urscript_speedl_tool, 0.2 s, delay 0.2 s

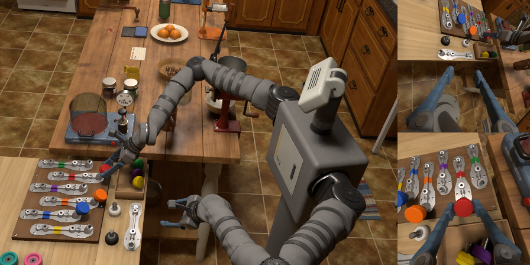R -247 1331 1305, -62 78 -1, -1 0 100, 46. L 10 1224 1010, -52 70 48, 27 -40 87, 53. Camera 1346, 6 65 76, 100 -9 0

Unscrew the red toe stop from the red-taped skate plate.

speedl(in_tool([-0.004, 0.000, -0.004, 0.13, -0.01, -2.13]), a=5) # right
rq_move(178) # right
speedl(in_tool([0.000, 0.000, 0.000, 0.00, 0.00, 0.00]), a=5) # left
rq_move(145) # left
